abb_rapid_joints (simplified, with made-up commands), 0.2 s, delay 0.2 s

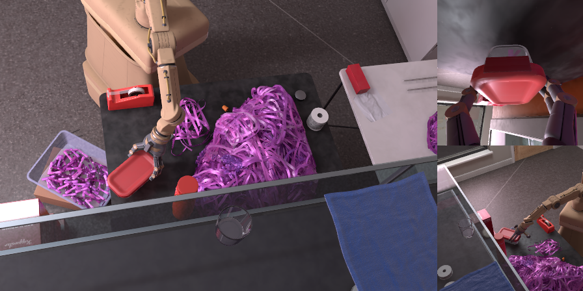R joints 29 82 35 -52 57 -29, 449 -335 62, 5 -54 -84, 99 10 0, 92, tips 0 -55 122, 10 51 123, -10 51 124. Torso joints 171. Camera 914 -679 1445, -24 38 -89, 66 74 14
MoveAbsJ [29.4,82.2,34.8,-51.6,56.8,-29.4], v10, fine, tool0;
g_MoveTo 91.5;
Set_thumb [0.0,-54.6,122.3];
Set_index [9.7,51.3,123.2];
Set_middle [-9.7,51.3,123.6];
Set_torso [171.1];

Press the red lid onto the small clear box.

MoveAbsJ [29.5,82.8,33.5,-51.4,57.4,-30.2], v30, fine, tool0;
g_MoveTo 98.2;
Set_thumb [0.0,-58.3,121.9];
Set_index [9.7,54.9,122.9];
Set_middle [-9.7,54.7,123.2];
